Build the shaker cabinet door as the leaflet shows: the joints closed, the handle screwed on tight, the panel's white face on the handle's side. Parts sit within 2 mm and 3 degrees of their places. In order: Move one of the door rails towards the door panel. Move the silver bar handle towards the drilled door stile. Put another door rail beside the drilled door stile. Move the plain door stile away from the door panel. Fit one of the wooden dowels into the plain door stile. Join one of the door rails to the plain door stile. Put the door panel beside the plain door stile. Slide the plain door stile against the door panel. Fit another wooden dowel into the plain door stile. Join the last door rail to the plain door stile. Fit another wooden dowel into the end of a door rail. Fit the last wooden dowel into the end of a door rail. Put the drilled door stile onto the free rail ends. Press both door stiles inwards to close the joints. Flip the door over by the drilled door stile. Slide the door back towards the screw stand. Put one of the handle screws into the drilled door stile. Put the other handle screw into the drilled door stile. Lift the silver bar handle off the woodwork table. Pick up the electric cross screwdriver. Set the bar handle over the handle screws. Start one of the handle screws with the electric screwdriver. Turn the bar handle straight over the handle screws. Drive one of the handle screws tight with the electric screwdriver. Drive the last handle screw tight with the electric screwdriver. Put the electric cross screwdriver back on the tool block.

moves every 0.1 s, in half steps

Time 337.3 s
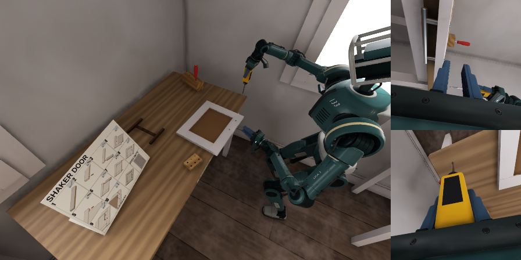C549 R587677526482597513440500420042e663652541 L578721446436497576503400499022e620706331

hold
hold
R498496499
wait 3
R501496498 L500496500
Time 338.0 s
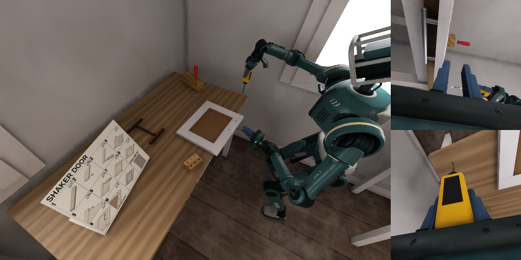C549 R587677526482597513440500420042e663652541 L578721446436497576503400499022e620706331

R501484498e500480500 L500486500e500486500
R501468498e500464500 L500470500e500470500
R500454500e500456500 L501458498e500458500
R500448500e498452499 L500448500e499456497
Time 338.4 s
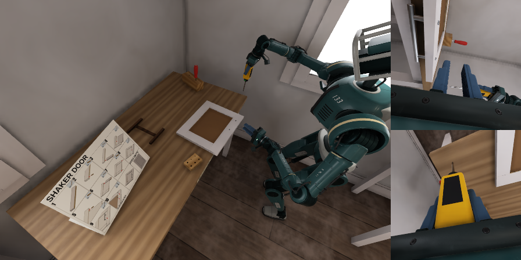C549 R587670526482597513440499420042e663646541 L578714446436497576503400499022e620701331

R500448500e496454499 L500448500e499456497
R501452498e498456499 L500454500e500458500
R501456498e500458500 L500460500e500458500
R500456500e500458500 L500458500e500458500
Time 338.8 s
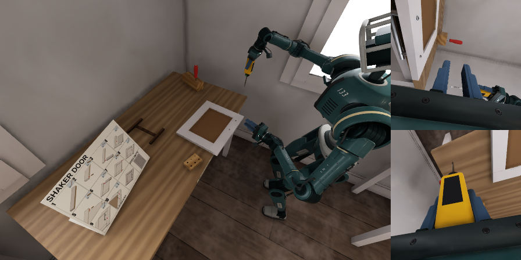C549 R587660526482597513440500420042e663637541 L578704446436497576503400499022e620692331

R502458501e500458500 L500458500e500458500
R502458501e500456500 L501458498e500458500
R500458500e500458500 L501460498e500460500
R500458500e498458499 L500460500e500460500
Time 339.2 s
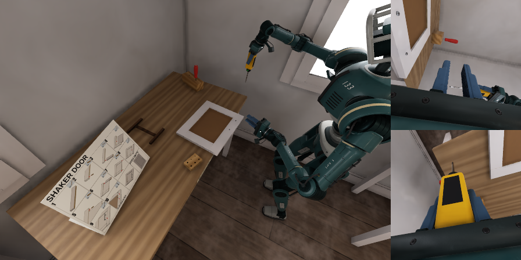C549 R587651527482597513440500420042e663628541 L578695446436497576503400499022e620683331

R501464498e500462500 L500466500e501460503
R501474498e502468501 L500478500e503466503
hold
L502498501
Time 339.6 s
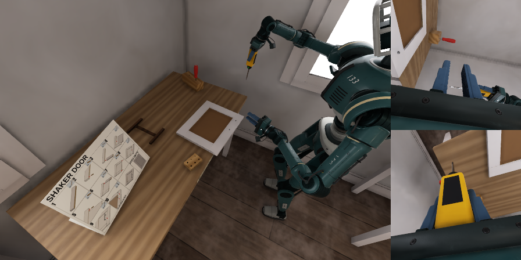C549 R587648526482597513440500420042e663621541 L578692446436497576503400499022e621676331

hold
hold
hold
B501499501
B506495508
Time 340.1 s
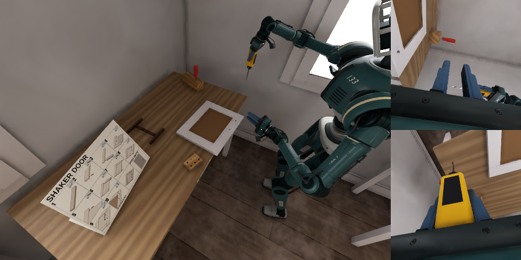C549 R587647526482597513440500420042e663622541 L578691446436497576503400499022e621677331

B514489519
B524483530
R497502503 B532478540
B538473548
